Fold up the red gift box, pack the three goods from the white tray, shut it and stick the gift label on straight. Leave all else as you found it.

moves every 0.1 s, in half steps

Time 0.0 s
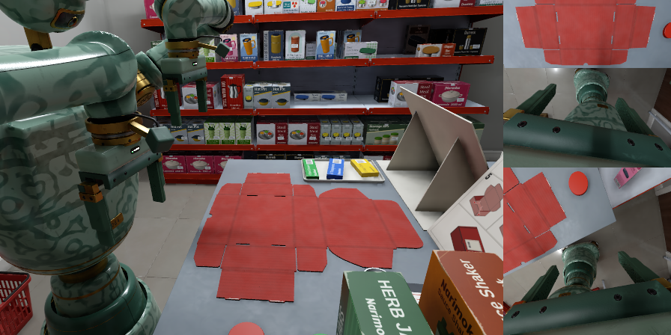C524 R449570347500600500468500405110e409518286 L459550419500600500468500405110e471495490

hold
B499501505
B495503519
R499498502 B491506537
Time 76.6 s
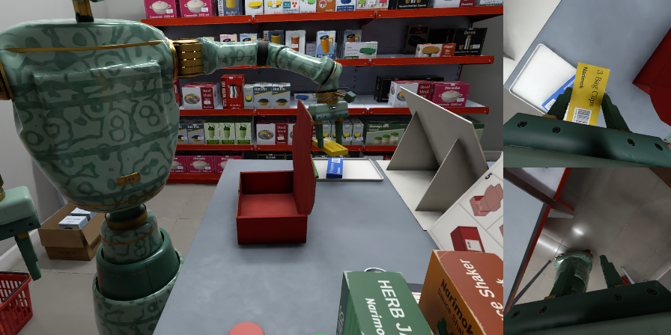C524 R409584329500600500423500436046e342502336 L552590472507598480406500466054e503524537

B501496525
B502493542
B503491555
B504489563
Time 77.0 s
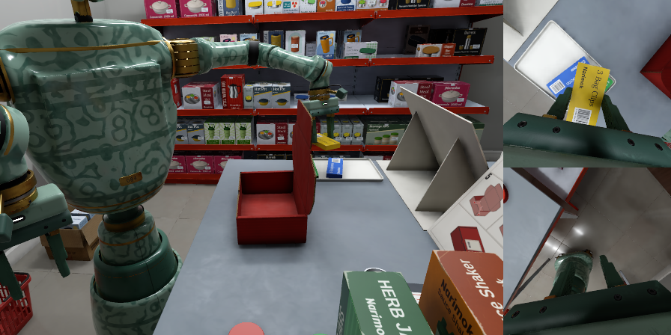C524 R422584330500600500430500428046e354502329 L548590488509598481410500456054e492524547

B504489566
B503490562
B502491553
B502493539
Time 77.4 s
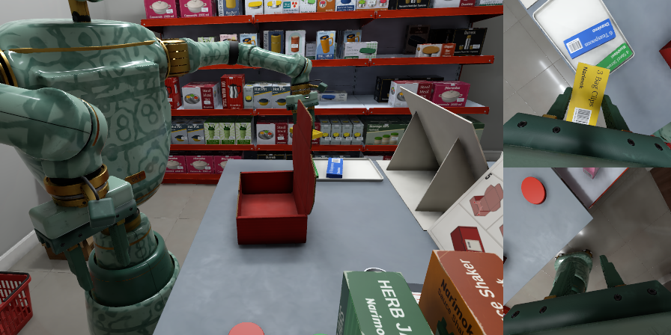C524 R442584334499600500444500417046e375502321 L538590512513598483419500441054e472524560

B501496522
hold
hold
L495502497 B500500500
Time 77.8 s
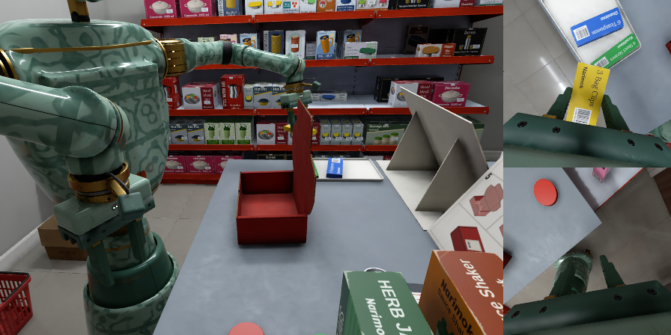C524 R446584335499600500448500415046e380502320 L535590517513598484422500438054e467524562

L475520477500498500500
L450536454500496500500
L434526437500488500500
L425506431500480500500
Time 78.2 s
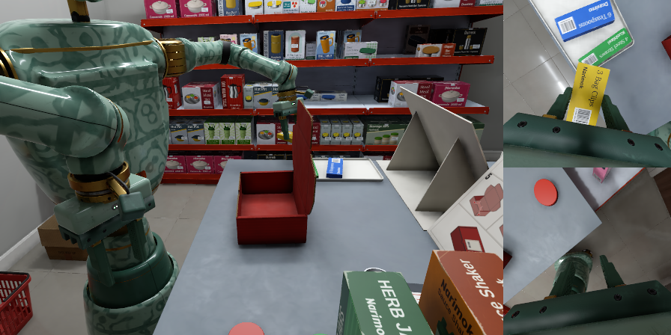C524 R446584335499600500448500415046e380502320 L528595510514598484424500436054e467523563

L422494428500476500500
L423492424499476502500
L430494419499476502500
L441494412498476501500
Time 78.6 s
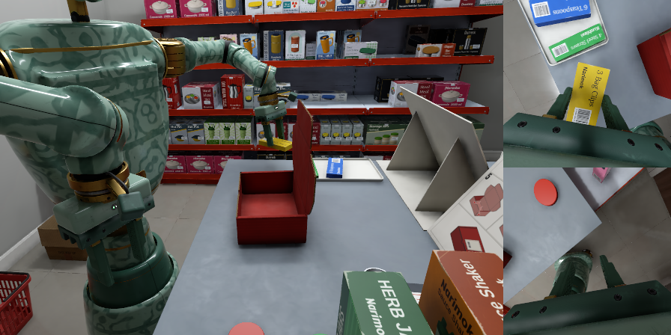C524 R446584335500600500448500415046e380502320 L510594492517598488438501422054e470522561

L455496405498476501500
L465496398499476502500
L476496394500476500500e599508408
L485496393498476499500e592502394
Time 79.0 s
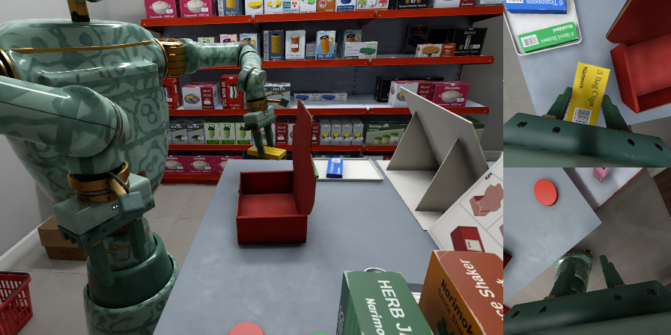C524 R446584335499600500448500415046e380502320 L503593471518598490452500412054e489525546

L491496394498474499500
L489498392498474501500
L489498394498476501500
L489496394498476499500
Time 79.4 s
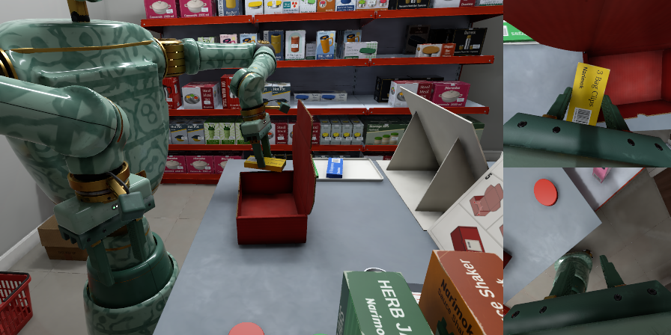C524 R446584335499600500448500415046e380502320 L502593451520598493467500406054e504525520

L487496391498476499500
L487496393499476502500
L488498396499476502500
L489498394498480499500
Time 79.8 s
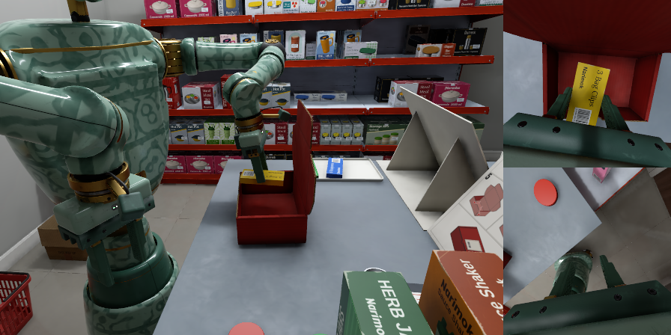C524 R446584335499600500448500415046e380502320 L500593425520598498487501401054e509523493

L489496394498488499500
L489496400
L494496438
L497498479
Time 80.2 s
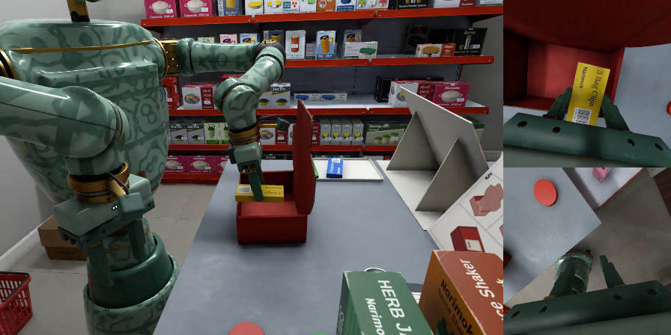C524 R446584335499600500448500415046e380502320 L498592406521598499493501400054e506523473

hold
hold
hold
hold
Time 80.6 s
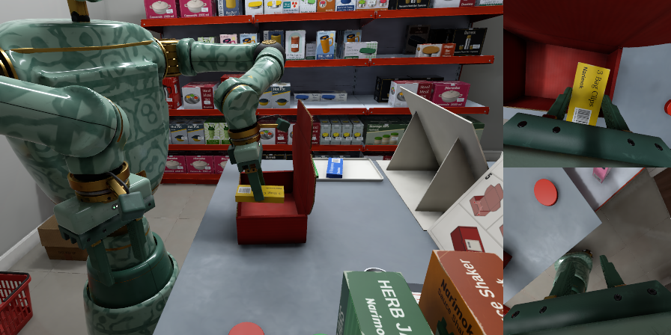C524 R446584335500600500448500415046e380502320 L498592406521598498492500400054e506523473

L501498502
hold
L499496502
hold
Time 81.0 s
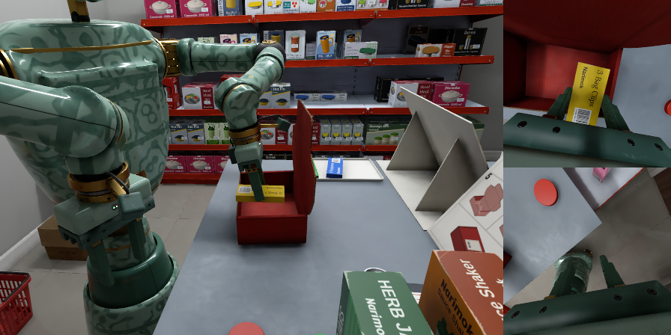C524 R446584335500600500448500415046e380502320 L498592406521598498492500400054e506523474

hold
hold
L528518503500490500500
L551538503500484500500
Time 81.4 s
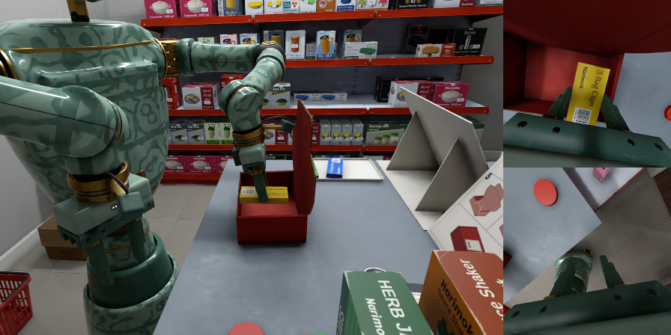C524 R446584335500600500448500415046e380502320 L502595406521598500497500400054e507524474

L541560503500488500500
L516572500498496499500
L502566501
L498548499
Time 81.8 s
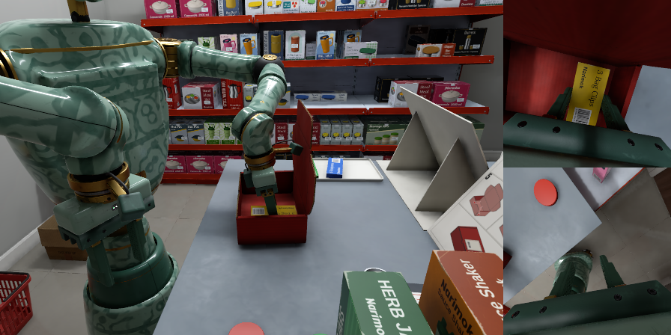C524 R446584335500600500448500415046e380502320 L506607406521598500500500400054e506533474

L498532499
L498524501
L499516502
L499512502500500500510
